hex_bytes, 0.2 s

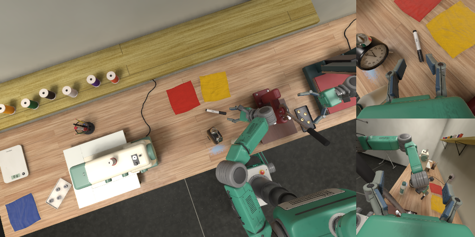R 552 882 132, -89 7 -44, -45 -5 89, 116. L 287 1137 142, -59 79 15, 23 -1 97, 48. Base. Camera 1241, -1 99 10, 100 1 0

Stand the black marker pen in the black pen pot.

7FF8007FB80080080000074D88B88685C7837AE96D800800800
